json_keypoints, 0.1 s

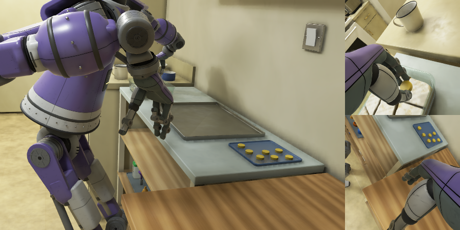R 236 -382 178, -15 -21 -97, 56 79 -26, 96, tips 15 -12 123, 23 106 124, 6 106 125, -10 40 66. L 96 769 88, 1 0 -100, 98 -19 1, 17, tips 15 -29 124, 23 -62 125, 6 -61 125, -10 -41 59. Base. Camera 360 -1107 441, -8 95 -29, 99 11 7
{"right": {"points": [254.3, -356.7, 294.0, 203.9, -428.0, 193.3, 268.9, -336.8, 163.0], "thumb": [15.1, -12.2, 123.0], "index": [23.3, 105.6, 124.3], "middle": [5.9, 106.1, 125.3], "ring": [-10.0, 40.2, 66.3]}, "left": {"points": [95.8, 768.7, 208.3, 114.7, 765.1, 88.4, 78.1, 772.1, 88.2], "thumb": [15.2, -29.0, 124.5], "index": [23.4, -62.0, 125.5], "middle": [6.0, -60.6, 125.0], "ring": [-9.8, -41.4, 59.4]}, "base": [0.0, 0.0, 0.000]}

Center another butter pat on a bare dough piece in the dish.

{"right": {"points": [254.4, -356.6, 294.1, 204.0, -427.9, 193.4, 269.0, -336.8, 163.1], "thumb": [14.9, -11.9, 123.1], "index": [22.6, 105.6, 124.3], "middle": [5.4, 106.2, 125.3], "ring": [-10.0, 40.2, 66.2]}, "left": {"points": [95.7, 768.7, 208.3, 107.5, 766.5, 88.3, 85.1, 770.8, 88.2], "thumb": [14.2, -34.0, 123.5], "index": [22.9, -59.4, 124.8], "middle": [6.5, -59.1, 124.4], "ring": [-9.8, -41.0, 60.2]}}
